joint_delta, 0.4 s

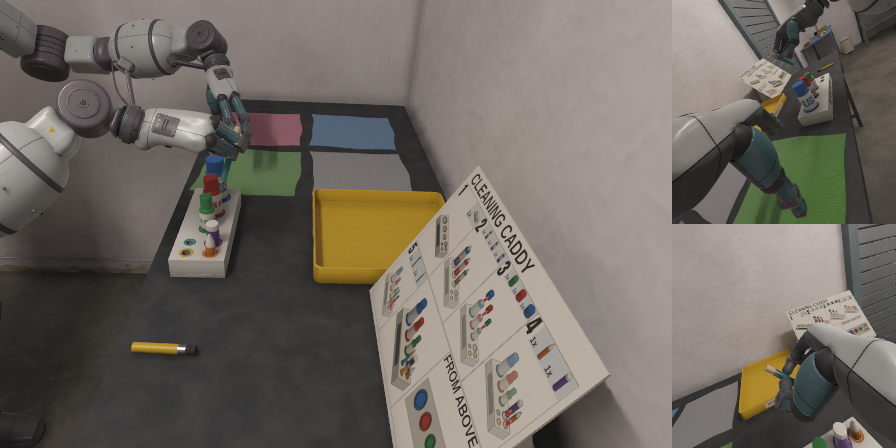R joints 34 15 -32 114 -15 -61 92, 746 -2 206, 59 53 -60, 77 -60 23, 0, tips 24 43 133, 27 70 135, 9 55 81. L joints 34 43 -12 92 86 -68 -54, 684 320 97, 14 -22 -96, -48 84 -26, 119, tips 21 14 152, 30 -130 154, 6 -130 154. Torso joints 528. Base. Camera 881 -876 611, 6 84 -54, 100 -3 6

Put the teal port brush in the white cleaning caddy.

R422477536526401570606500t500502499i500497499m500500500 L499500499499500500499500 B500500500
